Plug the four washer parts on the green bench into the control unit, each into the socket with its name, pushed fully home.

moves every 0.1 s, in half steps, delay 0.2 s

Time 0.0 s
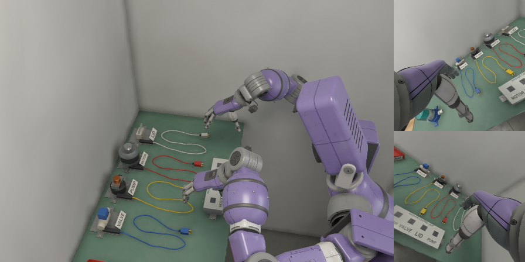C543 R520740517500600500402500520096t515488623i521606624m504606625r487607622e591728558 L504740438500600500598500480096t515512623i521394624m504394625r487393622e530711360

hold
Lm500502500
Li498500500m500519499r500511501
Li496500500m500544485r500542494
Li495500500m501556462r502564467
Lm502543456r503553447
Li498500500m502519467
Lm501504486r501504475
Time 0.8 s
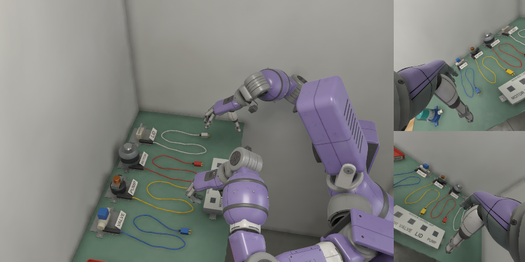C543 R520740517500600500402500520096t515488623i521606624m504606625r487607622e591728558 L504740438500600500598500480076t515512623i517395624m505446601r488448604e530711360

Lm501501494r500500492
Li500501500m500500496r500499496
R494490493 Lt500494501i500506501
R482474481 L500496500t500489501i500511501m500500498
R465452464501500503500 Lt500488501i499514501
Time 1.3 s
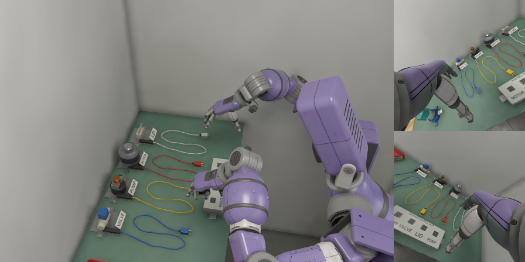C543 R520740517500600500402500520096t515488623i521606624m504606625r487607622e591728558 L504740438500600500598500480071t515512623i516396624m506456576r490460567e530711360

R451432447502498505500 Lt500487500i500514500
R440416436502498505500e424436448 Lt500487500i500513500
R433404428504498506500e423422435 Lt500487500i500512500
R433402428503498508500e438414430 Lt500493500i500506500
R434402426503496508500e446416423 Lt500495500i500505500
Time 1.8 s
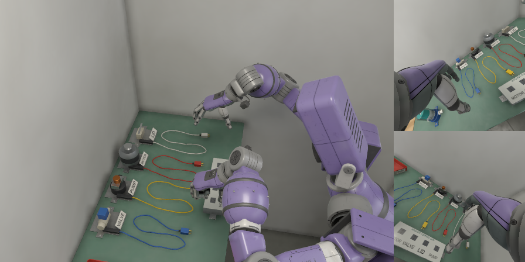C543 R508724505497600501402497519096t515488623i521606624m504606625r487607622e576720550 L504740438500600500598500480041t515493624i515416625m506456574r490460566e530711360

R435404429501496507500 Lt500497500
R431402427501496507500 Lt500497500
R439414435501498507500 Lt500501500
R448424443503498508500 Lt500491499i500510499m500500498r500500499
R463446460 Lt500498500i499500500m499500500r499500500
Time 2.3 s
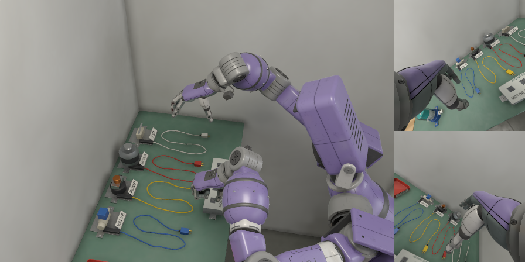C543 R491699486492600503402492516096t515488623i521606624m504606625r487607622e562699528 L504740438500600500598500480031t515486624i515423625m506456574r490460566e530711360

R472464473 Lt500492499i500506499m500500499r500500499
R484480487 Lt500502500i500495500m500500501r500500501
R493492495501500503500
Li500495501
hold
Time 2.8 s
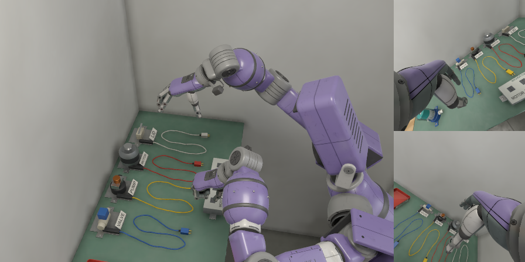C543 R483688478490599504402489515096t515488623i521606624m504606625r487607622e558689511 L504740438500600500598500480024t515481624i515426625m506456574r490460566e530711360

hold
B502500496
B506500486
B512501471
B518501457
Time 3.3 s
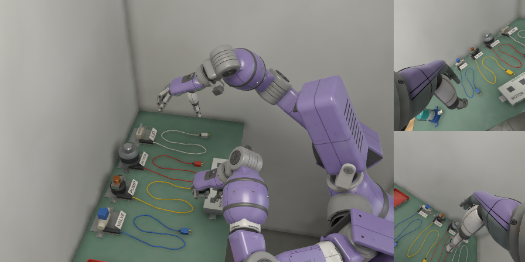C543 R483688479489599505402488516096t515488623i521606624m504606625r487607622e558689511 L503739439500600500598500480029t515483624i515422626m506456574r490460567e530711360

B523500445
B527500434
B530500428
B532500422
B532499421
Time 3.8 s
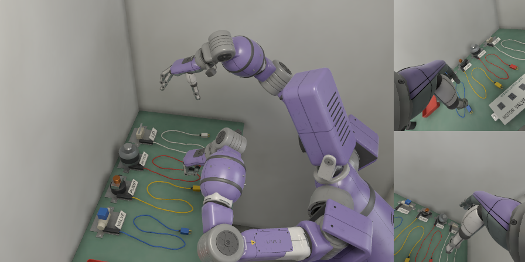C543 R483688507490599506406488533096t515488623i521606624m504606625r487607622e562689523 L496740464500600500593500462029t515483624i515422626m506456574r490460567e511711379

B531500424
B530500428
B526500437
B522500446
B516500459
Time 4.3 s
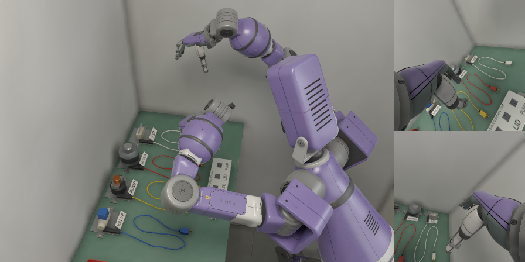C543 R493688548492599509419488557096t515488623i521606624m504606625r487607622e573689543 L493740503500600500579500439029t515483624i515422626m506456574r490460567e484711417

B511500474
B505500488
hold
hold
hold
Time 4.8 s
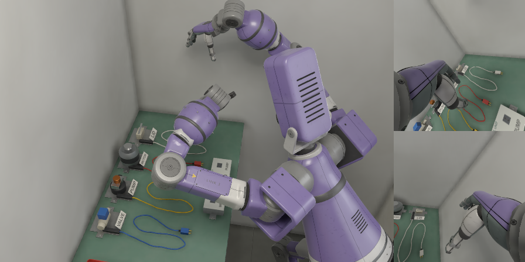C543 R500688564493599509425489566096t515488623i521606624m504606625r487607622e580689551 L495740519500600500572500431029t515483624i515422626m506456574r490460567e476711438

hold
hold
hold
L498508495496504498500
L494520489490510493500
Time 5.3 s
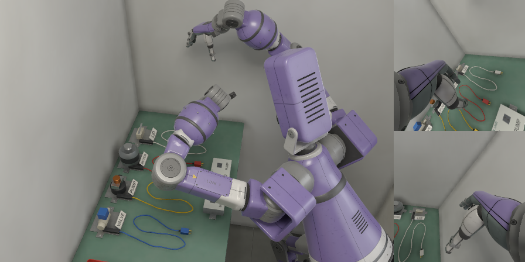C543 R500688563493599510425488565096t515488623i521606624m504606625r487607622e580689551 L495740518500600500572500431029t515483624i515422626m506456574r490460567e476711438

L491536481481516488500e494512482
L490548472477524482500e494514473
L488556462475532476500e492518462
L488564456476538470500e491526455
L488566451481542464500e492530451
